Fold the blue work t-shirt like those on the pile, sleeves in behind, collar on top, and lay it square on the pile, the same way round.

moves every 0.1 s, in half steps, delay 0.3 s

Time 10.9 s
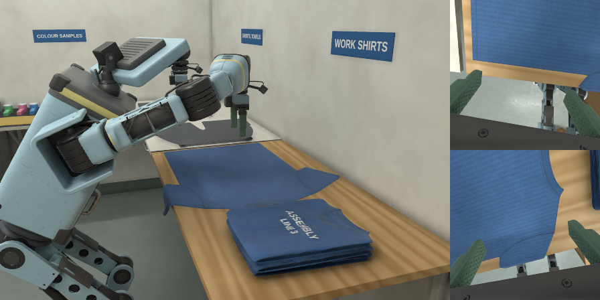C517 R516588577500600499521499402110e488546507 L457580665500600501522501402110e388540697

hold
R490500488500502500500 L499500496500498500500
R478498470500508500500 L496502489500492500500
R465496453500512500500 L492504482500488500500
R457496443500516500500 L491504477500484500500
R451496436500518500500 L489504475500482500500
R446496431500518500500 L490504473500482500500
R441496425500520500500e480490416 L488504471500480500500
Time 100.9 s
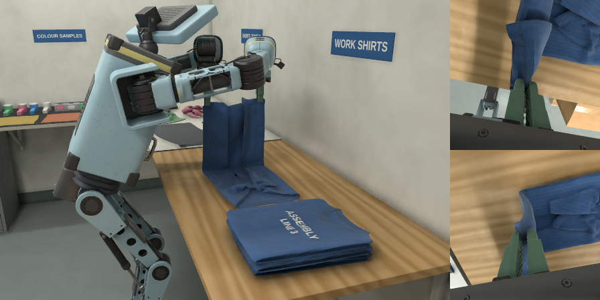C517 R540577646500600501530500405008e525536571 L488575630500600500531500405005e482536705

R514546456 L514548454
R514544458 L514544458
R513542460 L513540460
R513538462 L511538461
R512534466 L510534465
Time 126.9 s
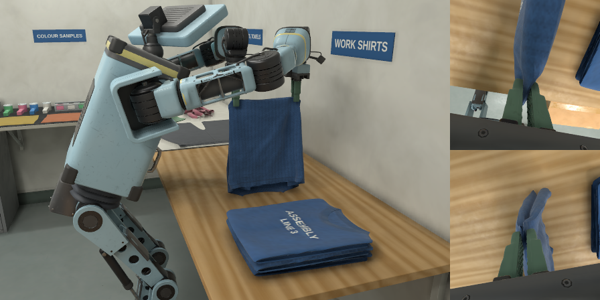C517 R568566602500600500525500403007e533531535 L514565588500600501525500403008e492527659

R515488516502512500500 L512488538502512500500
R515486516504512501500 L512486539502512500500e490488524
R515486516504514501500 L513486542504514501500e484474525
R515486514504514499500 L513486542506514501500e485476521
R515486516506514499500 L513488542506514501500e489488520
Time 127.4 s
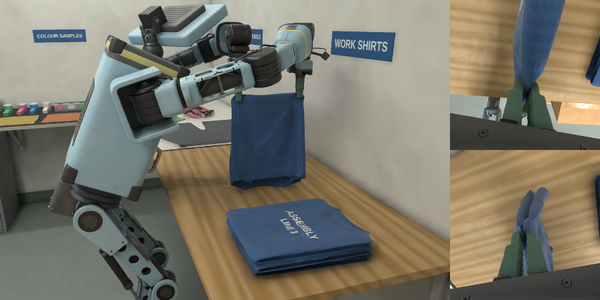C517 R572563606499600502515502401007e532529542 L517562598500600502514502401008e490523666

R517486516506516501500 L515488544506514499500e488484518
R517484516506516499500 L517484545506516499500e482474518
R515486516508514500500 L517484545508516500500e484478515
R515484516510514500500 L515486544510514500500e485478511
R515486516510516500500 L517486543511514498500e481472510
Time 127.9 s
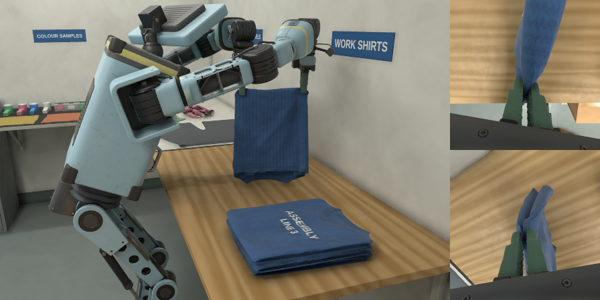C517 R576559610500600507501507400007e530527548 L521558610500600507501507400008e485517672

R513486515511516498500 L517486545511516498500e485482513
R513484515511514498500 L517486545511516498500e487486511
R513484515513514499500 L517488545513516499500e486482507
R511486515513516497500 L519486543515516497500e483474502
R511486515515516497500 L518484541515514497500e485478503
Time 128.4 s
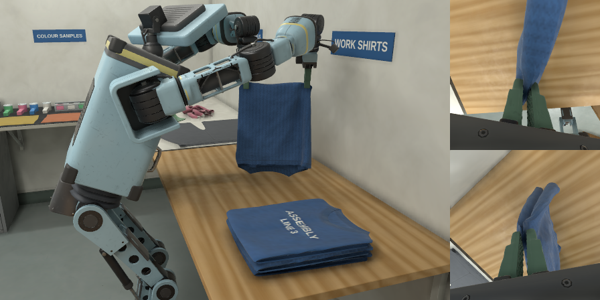C517 R580555614502599516487516402007e529526552 L525554622502599516487517402008e481512675

R511486513515514497500 L518486539515514495500e488486506
R511488513515514495500 L518488541515514495500
R509488514517514496500 L518488539515514495500
R508488512517514496500 L516488536517514496500
R508488510518514494500 L517488535518514494500
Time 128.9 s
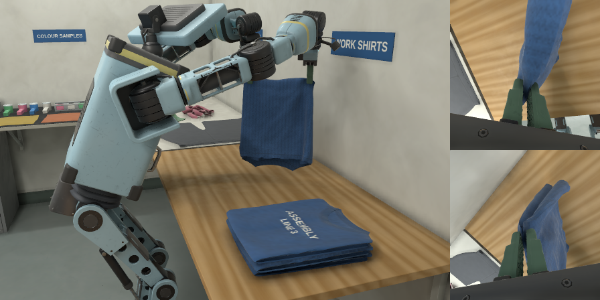C517 R583552618508596528475529408007e529526549 L529551633508595529475530408008e478508676

R506488510518512494500 L515488534518514492500
R506488512520512494500 L515490532518512492500
R506488512520512492500 L516490530518512492500
R505490507518512492500 L514490528518512492500
R503490507518510492500 L512492527521512490500
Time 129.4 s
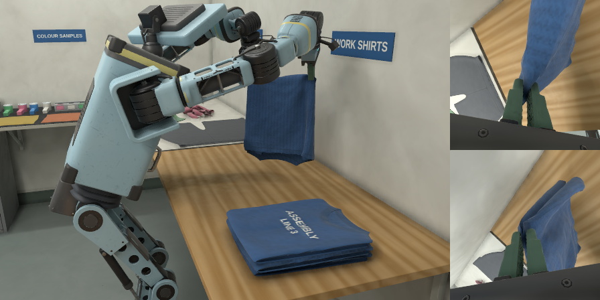C517 R585549621517589542466545418007e532527541 L534548642517589542466546418008e476506678

R503492507521510490500 L513494525521510490500
R505494507521510490500 L513492523519510490500
R503494505519508490500 L512492521517510489500
R503492507519508490500 L510494519517508489500
R501494506517508489500 L509494516519508490500
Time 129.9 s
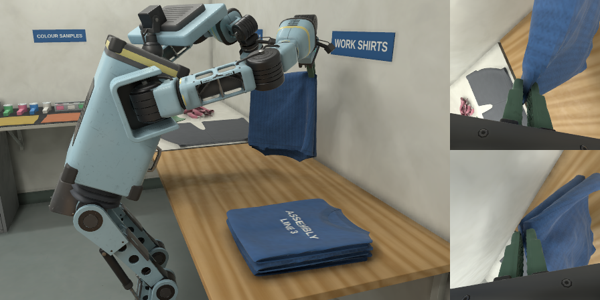C517 R586547623529579555463562431006e534531531 L537546650529578555463562431007e474504679

R501496504516506491500 L507496514519508490500
R502496502516506491500 L506496512517506489500
R502496502517506489500 L506496512515504489500
R500496500515504489500 L506496510514504491500
R500498500514504491500 L505498507514504491500
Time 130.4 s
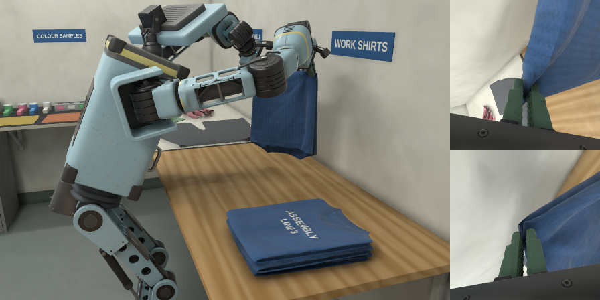C517 R587546625539566564465575444006e534534523 L539544654540565564465576445007e472502680

R502498500514504493500 L503498505512504490500
R500500502512502492500 L501498504512504492500
hold
L500500500502500498500
R500498500
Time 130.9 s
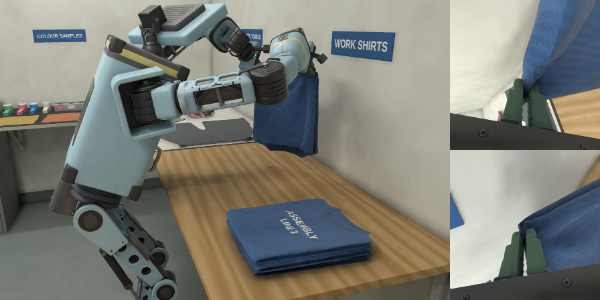C517 R587545625547554570470584455006e535538518 L541544656547554570470584456007e472501679

hold
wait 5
B501499495
B502498486
B503497473
B505495461
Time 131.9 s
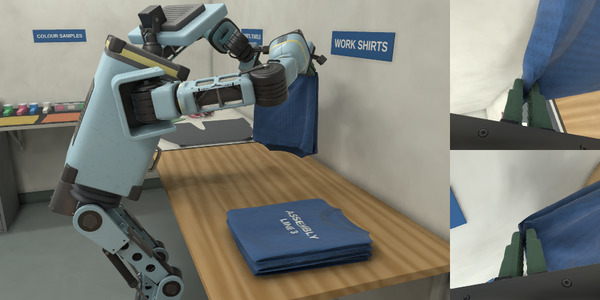C517 R587545624547553570470585456006e534538517 L541544656548553570470585456007e472501679

B506494450
B507493441
B508492433
B509491428
B510490424
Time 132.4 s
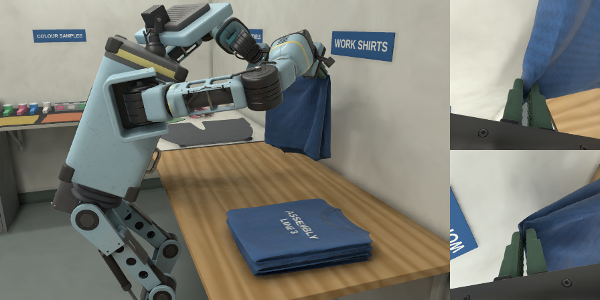C517 R595545596558553562464585461006e526538498 L554544634558553562464585462007e490501668

B510490422
B510490422
B509490424
B509491428
B508492435
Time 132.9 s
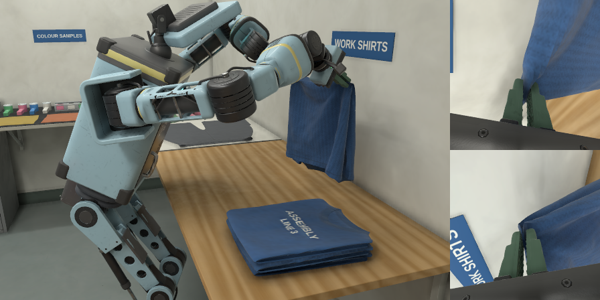C517 R597545543573553543454585473006e504538468 L569544591573553543454585473007e517501641

B507493443
B506494452
B505496463
B503497475
B501498487
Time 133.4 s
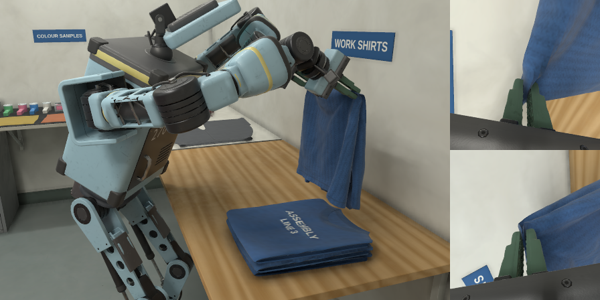C517 R588545500581553526449585484006e480538448 L572544553581553525449585485007e532501614

hold
hold
hold
hold
hold
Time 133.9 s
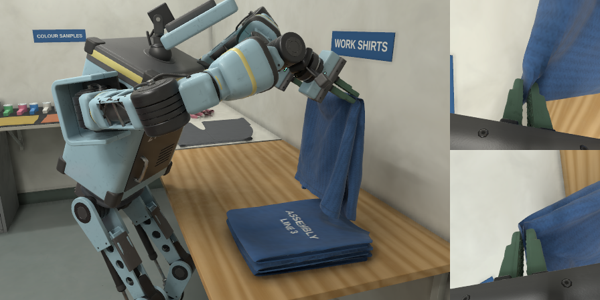C517 R585545491582553522448585486006e475538445 L571544545582553521449585487007e535501608

hold
hold
hold
hold
hold
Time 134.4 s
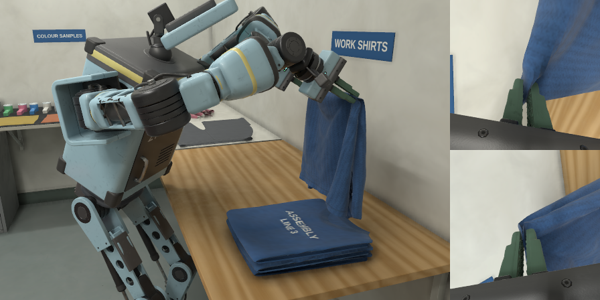C517 R585545491582553522448585486006e475538445 L571544545582553521449585487007e535501608

hold
hold
hold
hold
hold
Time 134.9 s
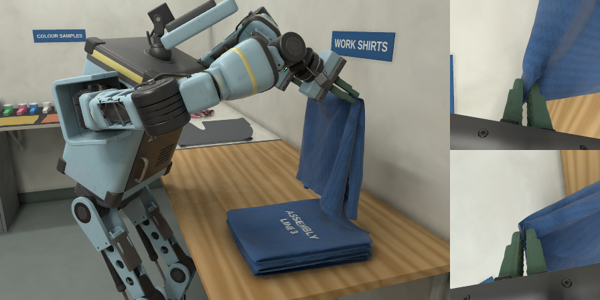C517 R585545491582553521448585486006e475538445 L571544545582553521449585487007e535501608

hold
hold
hold
hold
hold
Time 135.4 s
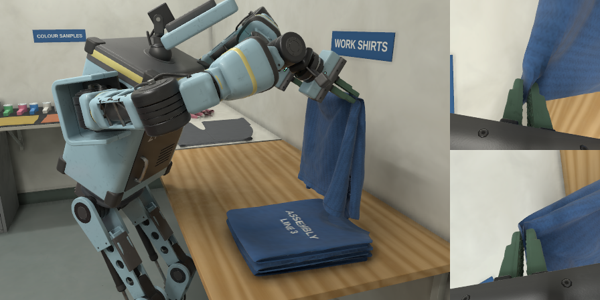C517 R585545491582553521448585486006e475538445 L571544545582553521449585487007e535501608

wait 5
R515500497500502498500 L515500497
R530500492 L532498493500500498500
R541502489501500496500 L543500491501500496500
R546500488 L545502490
R546500488501500496500 L546504488501502496500
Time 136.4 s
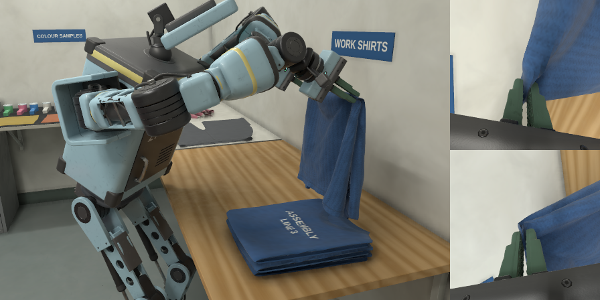C517 R587545491582553521449585487006e476539447 L573543545582553521449585487007e535502608

R545500490501502494500 L546502488501502494500
R546504488501502494500 L546504488501500494500
R543506489501500494500 L543508489501500494500
R539508490501500494500 L538510488501500494500
R533512491501500494500 L531512489501500494500
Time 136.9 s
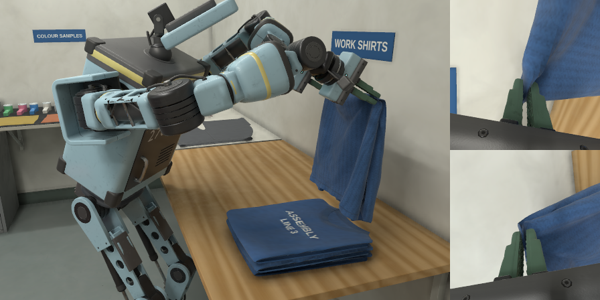C517 R599546488584550521452587488006e483540453 L585544542584549521452587488007e537505605

R527512490501500494500 L526514492501500494500
R521514490503502495500 L522514493501502494500
R516514493503502495500 L516516493501502496500
R511518496501500494500 L509518496501500496500
R507518495 L505516497501500494500
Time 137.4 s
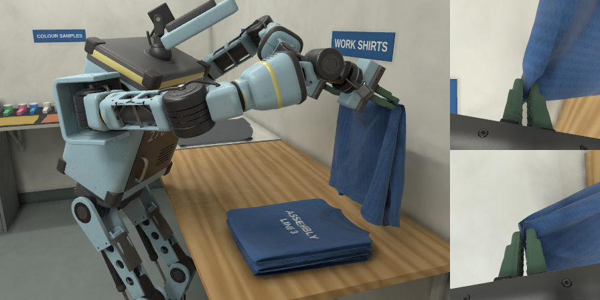C517 R608549485586545522456589489006e488544458 L595547539586545522456589489007e538509601

R503516497501500496500 L501516496
R498514498501500496500 L498516498501500496500
R496514499 L498514500
R498508498500500498500 L498508500
R500502500
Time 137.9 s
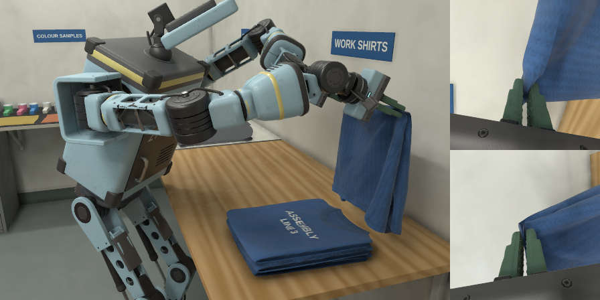C517 R610553484588542522460591490006e488548458 L597552538588542522460591490007e539512599

hold
R498500500 L496502499
R486510497500500502500 L486510497500500502500
R475522492499500506500 L475520494499500504500
R469528491499500506500 L469526493499500506500
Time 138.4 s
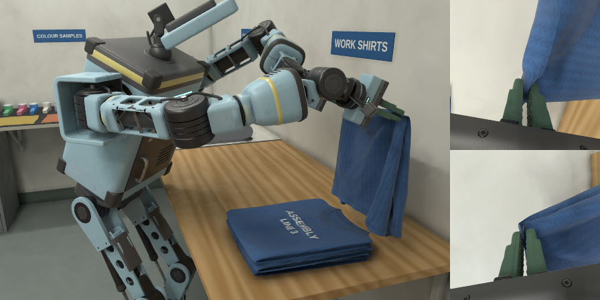C517 R610555484589541523461591490006e487548457 L596553538588541523460591490007e539512599

R469528491499500506500 L469526491499500506500
R471528493499500506500 L469526493499500506500
R471526493499500506500 L469528493499500506500
R469528493498500508500 L471528493501500506500
R469528493498500508500 L471526493499500506500
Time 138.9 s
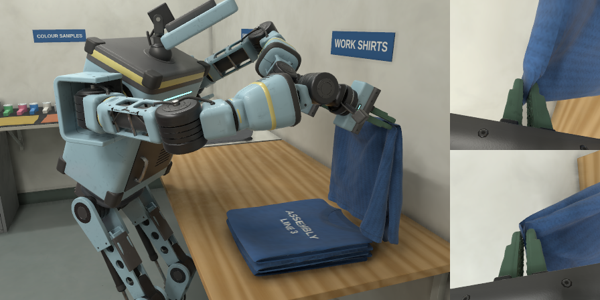C517 R603561482587545522456589489006e482551450 L590559536587545522457589489007e540513597

R471528493499500506500 L469526493498500508500
R469528493499500506500 L469528493498500508500
R469526493499500506500 L469526493499500506500
R469526491499500506500 L469526493499500506500
R471526491499500506500 L469526493499500506500
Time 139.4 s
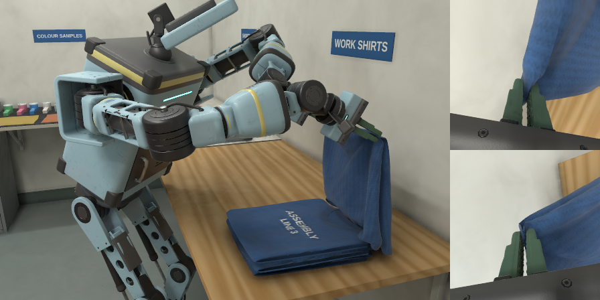C517 R595568480584550521451586487006e476553445 L581566534584551521451586487007e540516595

R471528493498500508500 L469528493498500508500
R471528493498500508500 L469528493498500508500
R469528493499500506500e481500485 L469528493499500506500
R469528491499500506490 L469526493501500506500
R469526491499500506500 L469526491499500506500
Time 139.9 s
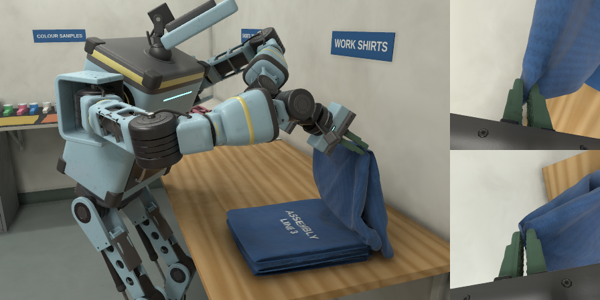C517 R587575478581556520446583486006e470555440 L573574532581556520446583486007e540519592

R469528493500500508500 L469528493498500508500
R471526493498500508500 L469528493498500508500
R471528493499500506500 L469526493499500506500
R471528491499500506500 L469526493499500506500
R469528491498500508500 L471526493498500508500
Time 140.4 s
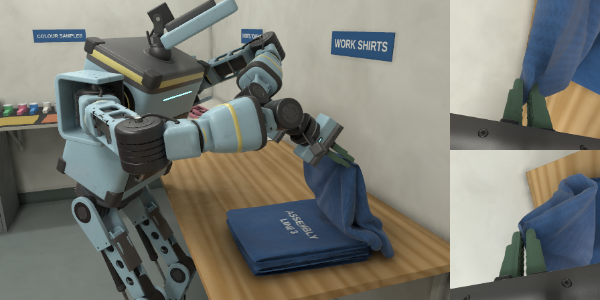C517 R579583476577560519441580486005e464556436 L565581530577561520441580485007e540522588

R469526493498500508500 L471526491498500508500
R471528493499500506500 L469528493499500506500
R473526494499500506500 L471526493499500506500
R483516494 L482516496
hold
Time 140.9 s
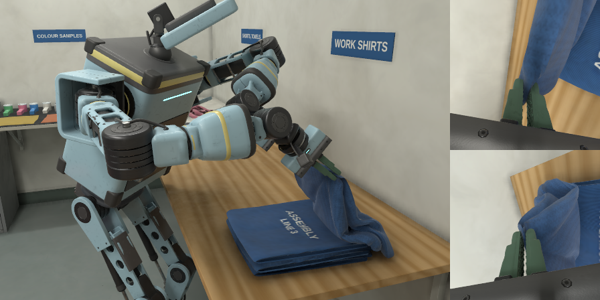C517 R571590474574565518437576484005e459558433 L557588528573565519437576484007e539526584

R500500500
L500500500
hold
hold
hold
hold
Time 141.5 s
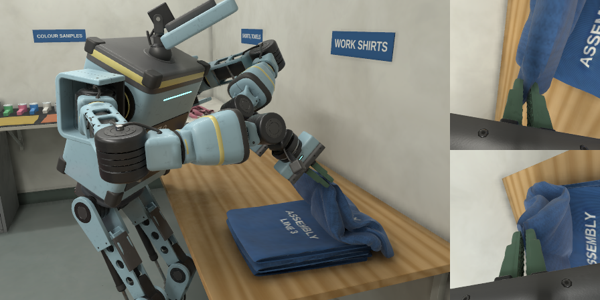C517 R568593473572567518435575484005e457558433 L554591527572567518435575483007e539527583

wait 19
R492504498500498502500 L492504498500500502500
R486510497499498504500 L484508497499500504500
R480514496499500506500 L480514496499502506500
R480518498499500506500 L479518495
R479520495499500506500 L477520495499500504500
R477522493 L477520495499500506500
R475522492499500504500 L475520492499500506500
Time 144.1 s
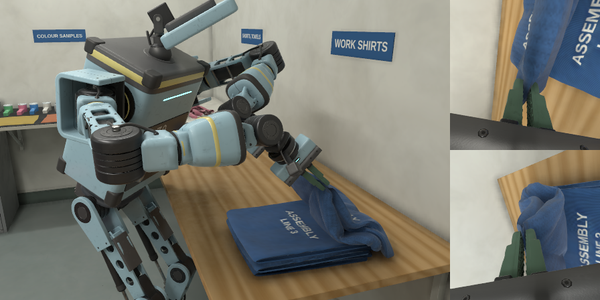C517 R564595473570569518433572483005e455559432 L550594526570569517433572483007e539528582

R473524494499500506500 L473524494499500506500
R471524493498500508500 L471526493499500506500
R471526493498500508500 L471526493498500508500
R471528493499500506500 L469526493498500508500
R469528493499500506500 L467526493498500508500
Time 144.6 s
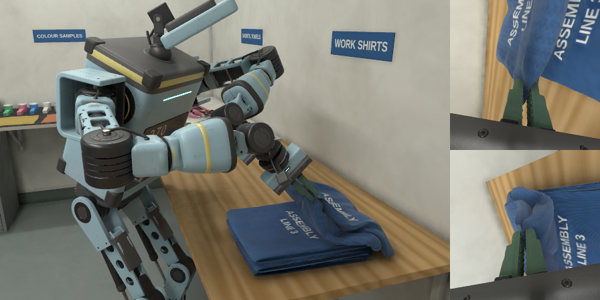C517 R557602471567573517430569482005e450560430 L544600525567572517430569483007e538532579

R467528491498500508500e481500494 L467528493499500506500
R467530491498500508500e481498494 L467528493499500506500
R469530493498500508500e479500493 L467528493498500508500
R467530493498500508500 L467528493498500508500
R467528491498500508500 L467530493498500508500
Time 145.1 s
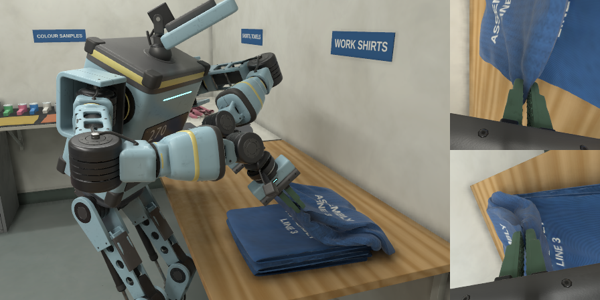C517 R549609469562577516426564481005e444561428 L535608522563576516426564482007e537537575

R467528491498500508500 L467528491498500508500
R469528493499500506500 L467528493498500508500
R469528493499500506500 L467526493498500508500
R469528493498500508500 L467526493499500506500
R471528493498500508500 L469526493499500506500
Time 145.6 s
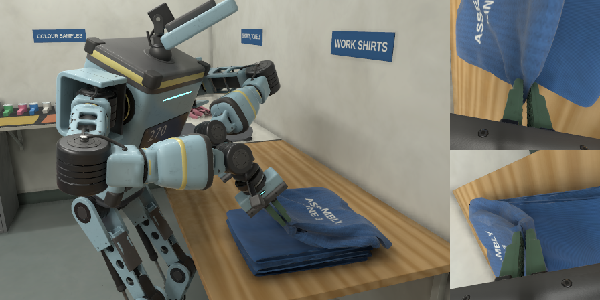C517 R540617466557581515422559480005e439562426 L526615520557581514422559480007e535543571

R473526492499500506500 L471526493498500508500
R473524492499500506500 L473524494498500508500
R473522494499500506500 L473522494499500506500
R475522494499500506500 L475522494499500506500
R477520495499500506500 L477520495e494524492
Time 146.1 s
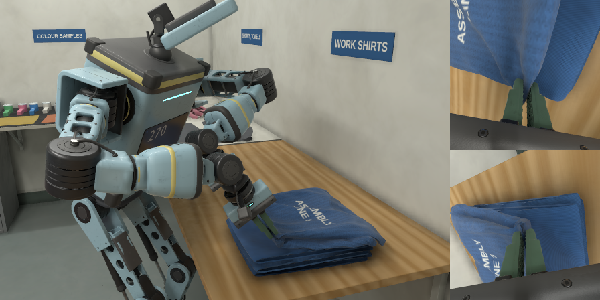C517 R532624464552584514419554479005e434563426 L519622518552584513418554479007e532548567

R480518496 L479516495499500504500e497530497
R482518496499500504500 L480514496499500506500
R484514497499500504500 L484514497
R490508498 L488510497
hold
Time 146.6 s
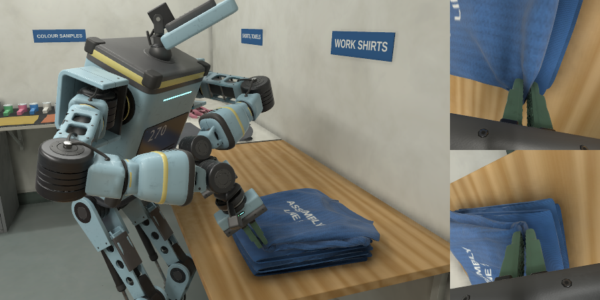C517 R526629463549586513416551479005e431564425 L513627517549586513416551479008e531554566

R498502500
hold
hold
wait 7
R497500497499500504500 L494504499497500505500
R493498494 L490504498496500509500
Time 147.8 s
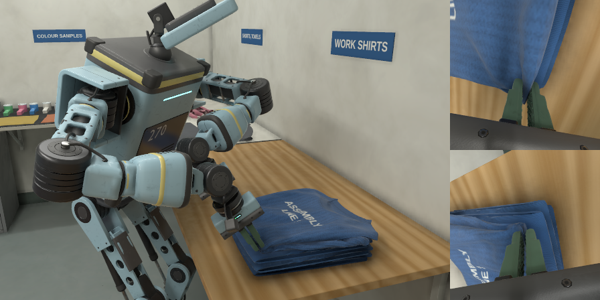C517 R525630463548587513416550479005e430564425 L512628517549586513417551479008e530555565

R491498496499500506500 L486504497
R489498495499500506500 L486502497498502508500
R488500497499500506500 L486502497498500508500
R490500498499500504511 L488502497498500508508
R494500499
R498498498500500502517 L494502499499500504516
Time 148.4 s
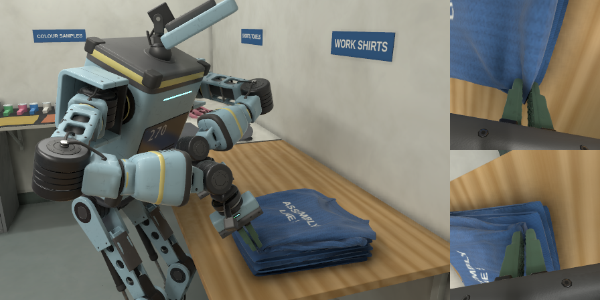C517 R523630462545589512414547478005e429563425 L510628516546588511414547478008e530555565

R500496498500500502500 L500498500499500504500
R500496500499500504504 L502496500499500504504
R500496500499500504500 L500496500499500504500
R498496500499500506500 L498498500499500506500
R492498498498500508500 L492498498498500508500
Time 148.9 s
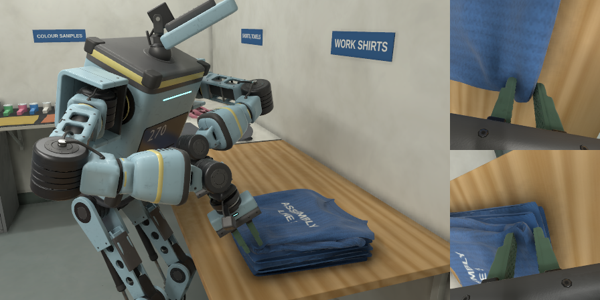C517 R522629461543590511413544478028e429563425 L508628516542590510413543478028e531555566

R486500497495500511500 L486498497497500512500
R480502496494500517500 L479500495496500518500
R477502495495500521500 L477500495495500521500
R475498494495500523500 L475498494495500523500
R475496494495500523503 L475496492495500523500
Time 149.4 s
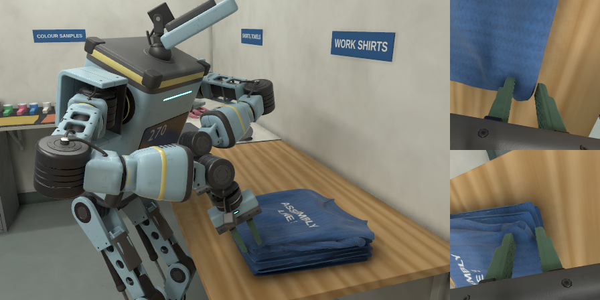C517 R520629461536593509410537477028e431562425 L506627515535593508410536477028e533556568

R480490496496500520500 L481488494496500520500
R487482495497500516509e518484502 L488480497497500516512
R492466498497500514500e520478502 L494466499497500514500
R498454502497500514515 L500454500497500514527
R505442503495500513500 L506442501497500514500
